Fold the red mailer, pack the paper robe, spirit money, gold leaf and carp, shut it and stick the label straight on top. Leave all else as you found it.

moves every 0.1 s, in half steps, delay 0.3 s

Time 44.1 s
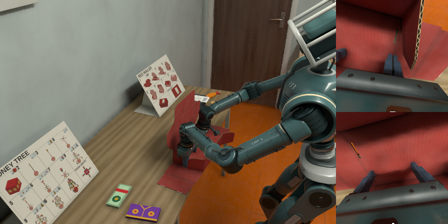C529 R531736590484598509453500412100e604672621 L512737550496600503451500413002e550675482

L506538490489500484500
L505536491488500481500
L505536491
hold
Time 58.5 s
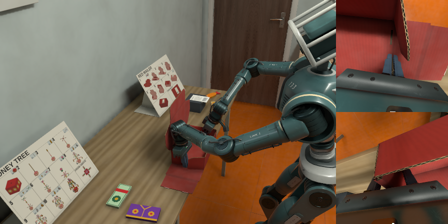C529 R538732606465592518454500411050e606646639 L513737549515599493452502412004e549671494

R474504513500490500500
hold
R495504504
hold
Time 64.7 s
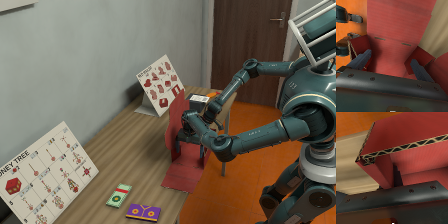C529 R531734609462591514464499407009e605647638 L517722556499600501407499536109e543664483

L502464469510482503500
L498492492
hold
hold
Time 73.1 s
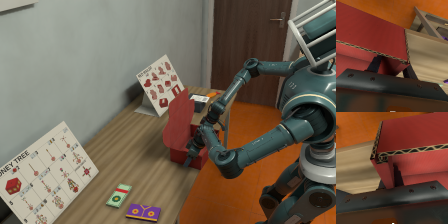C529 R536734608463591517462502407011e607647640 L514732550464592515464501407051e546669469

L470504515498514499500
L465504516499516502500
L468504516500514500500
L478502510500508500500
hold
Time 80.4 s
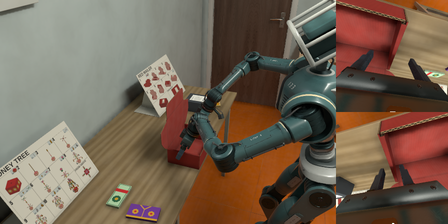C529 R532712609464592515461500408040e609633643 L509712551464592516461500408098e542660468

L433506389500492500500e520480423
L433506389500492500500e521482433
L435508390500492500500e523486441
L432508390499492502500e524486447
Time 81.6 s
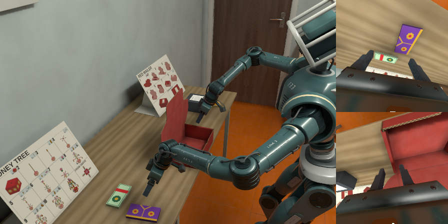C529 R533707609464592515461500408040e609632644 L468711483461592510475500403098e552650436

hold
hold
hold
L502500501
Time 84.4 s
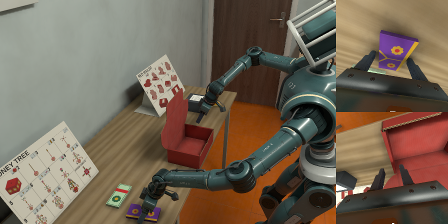C529 R533707609464592515461500408040e609632644 L464737477461591510477501403083e551661444

L500502500500500500495
hold
L500502500498500499495
hold
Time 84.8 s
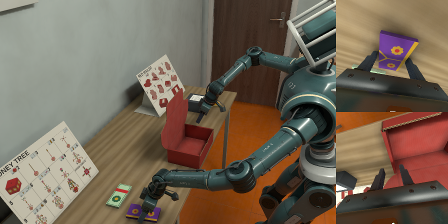C529 R533707609464592515461500408040e609632644 L464737477461591510478501403074e551661444

L498502499500500500495
hold
hold
hold
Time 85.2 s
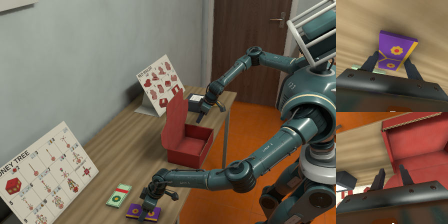C529 R533707609464592515461500408040e609632644 L464737477461592510477501403069e551661444

hold
L500468500
L500432500e500464472
L499400502
L505388508
L527396530500502500500
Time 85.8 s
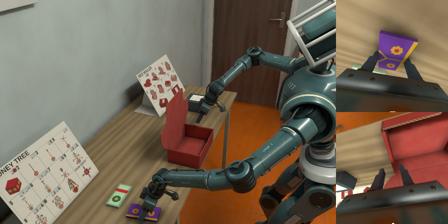C529 R533707609464592515461500408040e609632644 L464733477461591509477500403069e551658441

L551420555500504500500
L570452578500506500500
L579478591501506498500
L582492597501506498500e496502507
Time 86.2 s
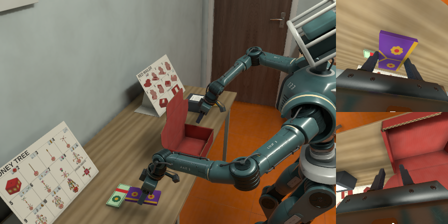C529 R533707609464592515461500408040e609632644 L469710482460591510476500403069e552650434

L580494600500506500500e484502523
L571496604500506500500
L562500611501506498500
L553504615501506498500
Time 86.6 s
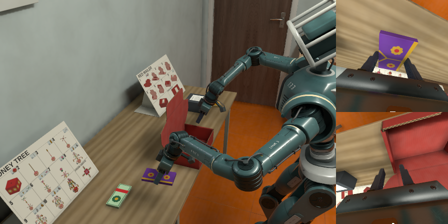C529 R533707609464592515461500408040e609632644 L486705501461591511472500404069e551650435

L548506616500506500500
L544508619500506500500e472520588
L542508618502506501500e475514594
L542508618502506501500
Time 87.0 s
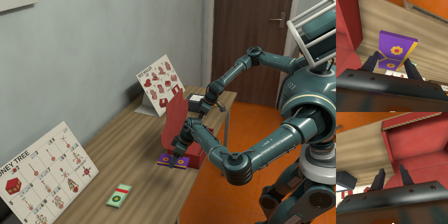C529 R533707609464592515461500408040e609632644 L499705526462592513468500405069e545655450

L544508619500508500500
L543506620
L540506609500506500500
L526504566
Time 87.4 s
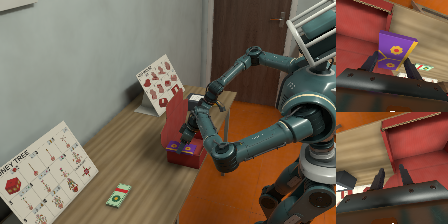C529 R533707609464592515461500408040e609632644 L509707552462591515464500407069e541659472

L507500520
hold
hold
hold
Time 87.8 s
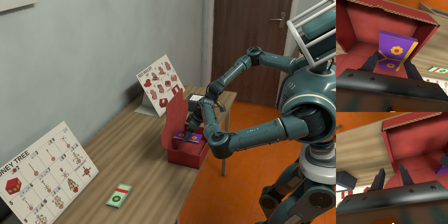C529 R533707609464592515461500408040e609632644 L516708571463591515461499408069e542660487

hold
hold
L499500497
hold
hold
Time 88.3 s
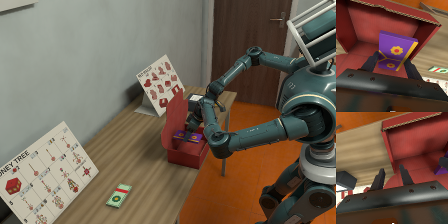C529 R533707609464592515461500408040e609632644 L516708570463591516461500408069e542660487

hold
L500532500e503508499
L500566500e509520501
L500578500
L500576500
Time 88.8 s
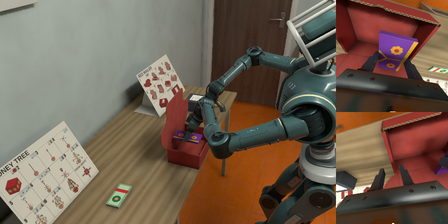C529 R533707609464592515461500408040e609632644 L516709570463591516461500408069e542661486

L502578501
L502574501
L500552500
L500528500
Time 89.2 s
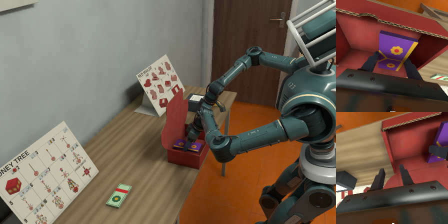C529 R533707609464592515461500408040e609632644 L516726570463592516461500408069e546668488

L502510501
hold
L500500500
hold
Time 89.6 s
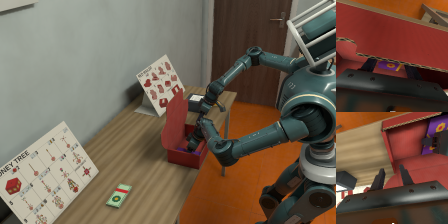C529 R533707609464592515461500408040e609632644 L516736570463591516461500408069e548672489

R507498504 L500500500500500500514
R543492525499500495500
R580484549495500488500
R597480560494502487500
R599478561494502487500e596480550 L500494500
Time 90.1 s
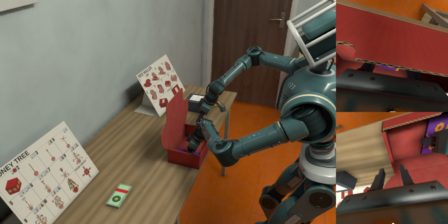C529 R535707609465592515461500408040e612631646 L516736570463591516461500408079e548672489

R599480561495500485500e595480540 L498472499
R599480561495500485500 L498442499
R601480562495500485500 L500410500e477460489
R595482556495502485500 L500390496e473450487
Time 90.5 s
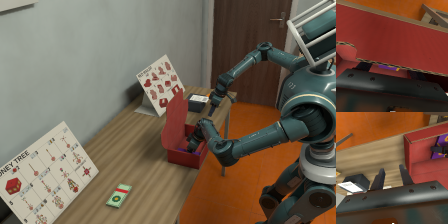C529 R556702622473596511461500408040e633627657 L516735570463591516461500408083e547671488

R559488534 L506396471499500497500e477456468
R519496511 L512418440499500495500e482466443
R502500501499500497500 L516450410496500491500e491478416
L521474389494500490500e502484399
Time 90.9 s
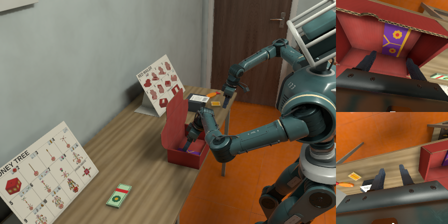C529 R576698634483598507460500408040e653627661 L516715569463591516460500408083e542661484

L527486379494500490500e512486389
L528486377495500488500e521482389
L526486376495500488500e529474387
L525486378494498490500
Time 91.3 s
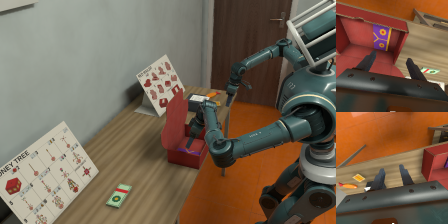C529 R577698635484598507460500408040e653627661 L520704548468594514460500408083e542657462

L525486378493498489500
L525486378494500487500
L526486376495500488500
L526486376495500488500
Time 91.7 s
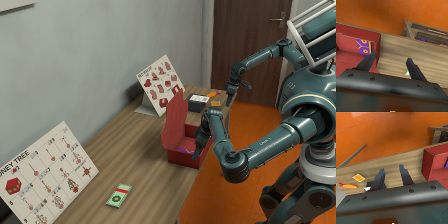C529 R577698635484598507460500408040e653627661 L526701522475596511461500408083e550651438

L525484378494500490500
L523486386494500490500
L514492429
hold
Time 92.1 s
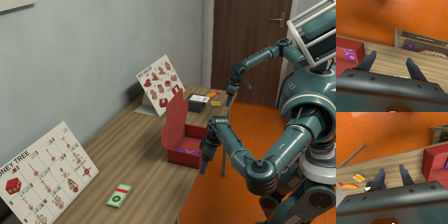C529 R577698635484598507460500408040e653627661 L531697494484598507460500408083e567640417

L500500500
R500500500
hold
hold
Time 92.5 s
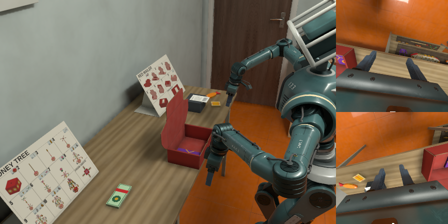C529 R577698635484598507460500408040e653627661 L534695482487599506460500408083e574635412

B503499500
B513497500
B527493501
B540490501
